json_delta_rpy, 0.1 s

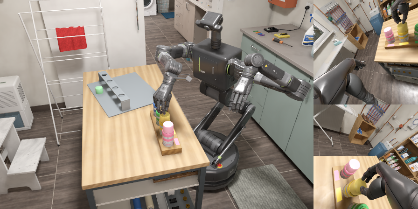R 612 156 184, 0 0 -100, 96 27 0, 16, tips 15 31 124, 24 62 125, 6 63 125, -10 40 66, -22 39 59. L 350 396 232, 0 0 -100, -97 -25 0, 96, tips 15 12 123, 21 -106 124, 4 -106 125, -13 -107 122, -28 -104 102. Base. Camera 1332 979 950, -52 -65 -55, -77 64 -2

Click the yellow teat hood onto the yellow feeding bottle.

{"right": {"position": {"x": 0.0, "y": -0.3, "z": -0.2}, "grip": 0.18}}
